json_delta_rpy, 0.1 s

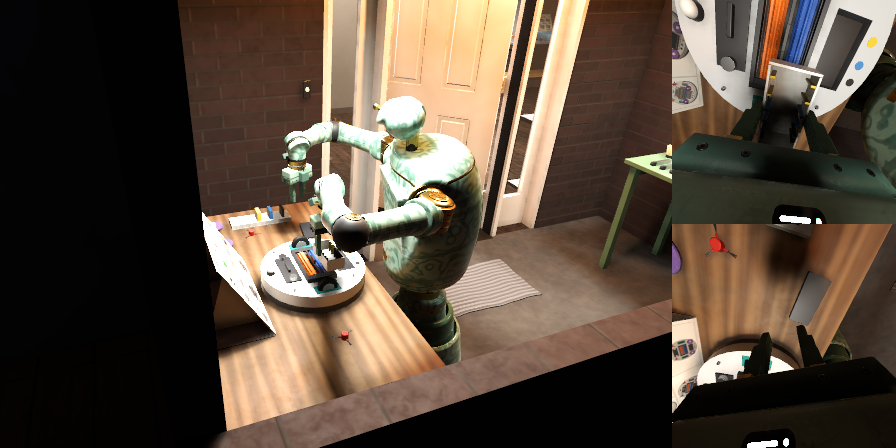R 445 -252 182, 0 0 -100, -76 -65 -1, 36. L 370 121 178, 0 1 -100, -96 -28 0, 57. Base. Camera 537 1465 1022, -12 -87 -49, -99 12 3

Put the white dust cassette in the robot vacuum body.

{"left": {"position": {"x": -11.3, "y": -22.8, "z": -1.1}, "rotation": {"roll": 0.0, "pitch": 0.0, "yaw": -0.4}, "grip": 0.43}}
